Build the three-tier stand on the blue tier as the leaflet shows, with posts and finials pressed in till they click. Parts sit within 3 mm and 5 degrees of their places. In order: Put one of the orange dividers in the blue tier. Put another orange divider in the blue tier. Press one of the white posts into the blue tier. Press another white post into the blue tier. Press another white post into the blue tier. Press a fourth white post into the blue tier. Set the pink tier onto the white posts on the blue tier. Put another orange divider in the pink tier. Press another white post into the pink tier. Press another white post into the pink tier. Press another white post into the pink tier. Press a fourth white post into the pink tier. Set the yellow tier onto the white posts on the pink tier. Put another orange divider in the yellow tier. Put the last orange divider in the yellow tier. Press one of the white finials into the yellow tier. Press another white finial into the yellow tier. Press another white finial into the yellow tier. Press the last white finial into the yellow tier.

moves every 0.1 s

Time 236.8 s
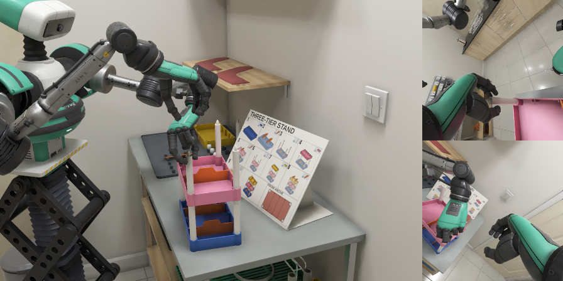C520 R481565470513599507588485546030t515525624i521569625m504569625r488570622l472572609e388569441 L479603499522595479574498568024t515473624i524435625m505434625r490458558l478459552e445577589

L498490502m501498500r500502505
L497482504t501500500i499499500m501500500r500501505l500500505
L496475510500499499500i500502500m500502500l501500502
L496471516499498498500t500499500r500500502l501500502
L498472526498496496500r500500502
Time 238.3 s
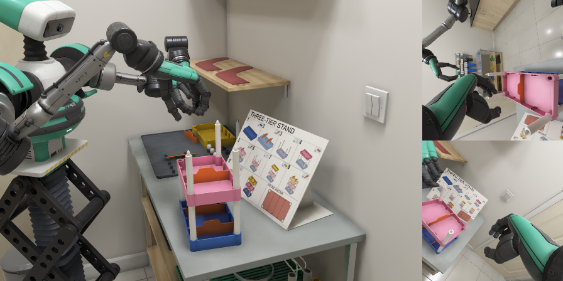C520 R481565470513599507588485546030t515525624i521569625m504569625r488570622l472572609e388569441 L481582548556580480545491589030t515475624i524431625m506430625r490460566l478461560e440583646

L502505528498494495500
L502503515499496497500
L501501506
hold
hold
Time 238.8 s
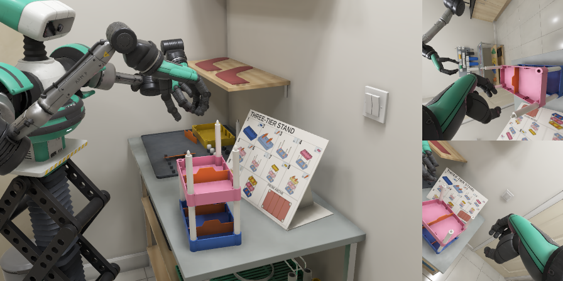C520 R481565470513599507588485546030t515525624i521569625m504569625r488570622l472572609e388569441 L482584558563576482538490592030t515475624i524431625m506430625r490460566l478461560e434584654

hold
B500502505
B501506518
B502512535
B502518550
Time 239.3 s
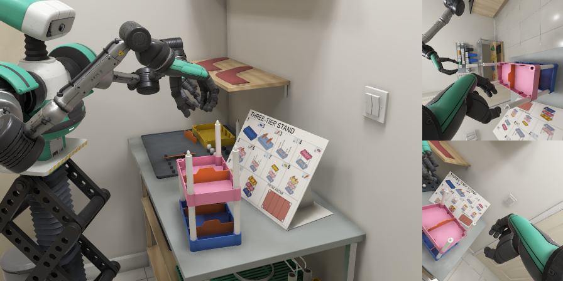C520 R487565480513599508584484552030t515525624i521569625m504569625r488570622l472572609e394569444 L483584568564576487532490594030t515475624i524431625m506430625r490460566l478461560e431584660

B503522562
B503524569
B503525570
B502523566
B502520557
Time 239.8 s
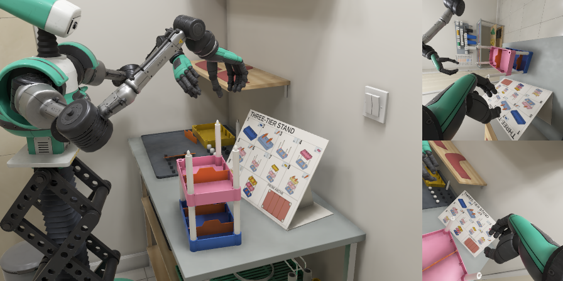C520 R506565525511599510570485570030t515525624i521569625m504569625r488570622l472572609e424569467 L481584610565576502509490599030t515475624i524431625m506430625r490460566l478461560e409584685

B502515543
B502509526
hold
hold
hold
